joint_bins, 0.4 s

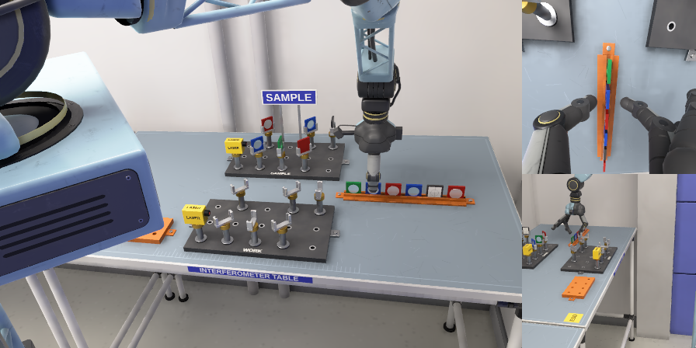R joints -13 88 28 58 -44 39 -2, 797 387 66, 5 6 -100, 63 78 7, 40, tips 0 -33 176, 30 125 156, 0 30 178, -30 125 157. Torso joints 920. Base. Camera 131 -454 737, 33 79 -52, 90 -43 -10

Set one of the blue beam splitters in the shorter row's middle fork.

127 131 128 124 128 128 127 43 128 132 128 128 128 128 128 123 128 128 128 128 128 128 128 128
